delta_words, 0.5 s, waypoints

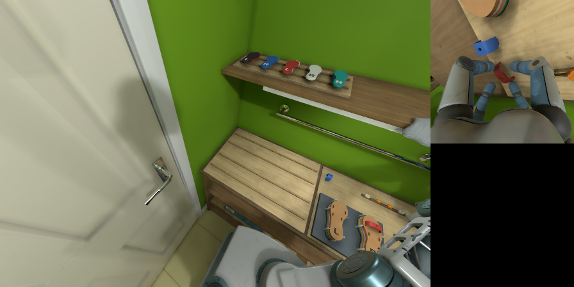R 912 697 126, 31 93 -21, 22 15 96, 51, tips 0 -35 157, 34 0 157, 0 35 158, -35 0 157. Base. Camera 1495, 0 77 64, 100 0 0

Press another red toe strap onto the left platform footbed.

R down 1 tipaway 0 close 18t500506501i481500500m500493499r519500500 B500500500
